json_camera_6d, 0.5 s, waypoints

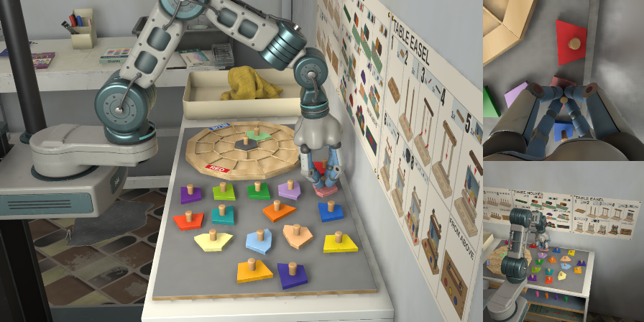R 184 38 1256, 17 87 46, 70 22 -68, 11, tips 0 -15 158, 16 0 159, 0 16 158, -15 0 158. Base. Camera 655, -3 -89 -46
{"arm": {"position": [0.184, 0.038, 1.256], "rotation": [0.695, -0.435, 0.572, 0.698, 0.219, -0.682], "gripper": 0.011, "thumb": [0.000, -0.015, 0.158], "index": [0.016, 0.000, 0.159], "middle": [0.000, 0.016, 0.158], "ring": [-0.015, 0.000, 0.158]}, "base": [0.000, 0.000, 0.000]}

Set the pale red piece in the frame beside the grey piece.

{"arm": {"position": [0.183, 0.027, 1.251], "rotation": [0.696, -0.435, 0.572, 0.697, 0.219, -0.682], "gripper": 0.000, "thumb": [0.000, -0.004, 0.152], "index": [-0.002, 0.000, 0.149], "middle": [0.000, 0.000, 0.149], "ring": [0.000, 0.000, 0.149]}, "base": [0.000, 0.000, 0.000]}
